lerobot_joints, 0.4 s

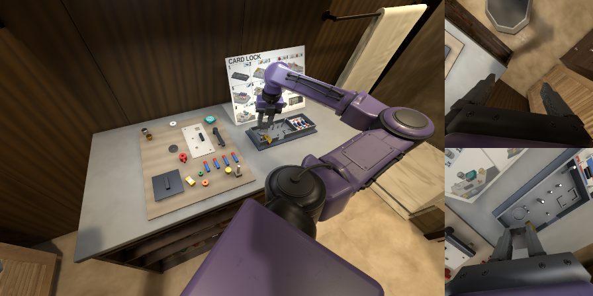R joints 76 121 105 111 -47 -109 -96, 277 -591 87, 0 0 -100, -85 -53 0, 29. L joints 148 49 57 115 93 109 -161, 408 190 228, 0 0 -100, 0 100 0, 94. Torso joints 696. Base. Head -53 49. Camera 97 -62 549, 39 -52 -76, -80 -60 0
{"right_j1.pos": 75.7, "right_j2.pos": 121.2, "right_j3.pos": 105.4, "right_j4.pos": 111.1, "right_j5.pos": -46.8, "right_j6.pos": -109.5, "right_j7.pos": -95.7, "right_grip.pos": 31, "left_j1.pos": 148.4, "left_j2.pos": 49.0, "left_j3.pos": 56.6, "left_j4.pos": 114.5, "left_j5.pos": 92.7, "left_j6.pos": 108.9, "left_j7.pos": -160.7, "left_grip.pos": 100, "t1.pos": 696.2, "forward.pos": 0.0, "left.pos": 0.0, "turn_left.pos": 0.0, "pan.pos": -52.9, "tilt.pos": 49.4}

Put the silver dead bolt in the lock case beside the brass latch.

{"right_j1.pos": 86.2, "right_j2.pos": 128.8, "right_j3.pos": 95.1, "right_j4.pos": 108.3, "right_j5.pos": -51.1, "right_j6.pos": -111.3, "right_j7.pos": -132.9, "right_grip.pos": 0, "left_j1.pos": 148.4, "left_j2.pos": 49.0, "left_j3.pos": 56.5, "left_j4.pos": 114.5, "left_j5.pos": 92.7, "left_j6.pos": 108.9, "left_j7.pos": -160.7, "left_grip.pos": 100, "t1.pos": 696.3, "forward.pos": 0.0, "left.pos": 0.0, "turn_left.pos": 0.0, "pan.pos": -52.9, "tilt.pos": 49.4}
